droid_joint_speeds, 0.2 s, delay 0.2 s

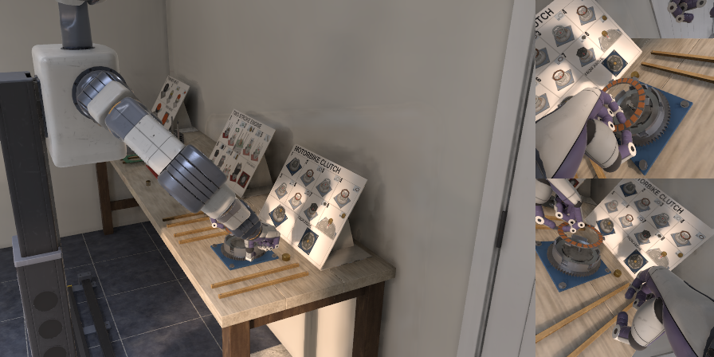R joints 42 72 -89 112 6 -12 67, 424 -252 882, 9 20 -98, 85 49 18, 11, tips 17 28 106, 17 66 108, 6 43 74, -10 40 66, -22 39 60. L joints 46 30 -94 105 8 -52 75, 430 -15 853, 0 -14 -99, -89 45 -7, 4, tips 18 -33 106, 18 -60 108, 7 -44 64, -10 -41 58, -22 -41 52. Torso joints 835. Base. Camera -127 -1387 1570, 43 84 -35, 89 -45 1

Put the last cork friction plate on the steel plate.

[0.00, 0.00, 0.00, 0.00, 0.00, 0.00, 0.00, 0.88, 0.000, 0.000, 0.000, 0.000, 0.000, 0.000, 0.000, 0.000, 0.000, 0.000, 0.000, 0.000, 0.000, 0.000, 0.000, 0.01, -0.02, -0.01, -0.01, 0.02, 0.00, -0.02, 1.00, 0.000, 0.000, 0.000, 0.000, 0.000, 0.000, 0.000, 0.000, 0.000, 0.000, 0.000, 0.000, 0.000, 0.000, 0.000, 0.000, 0.000, 0.000, 0.00]
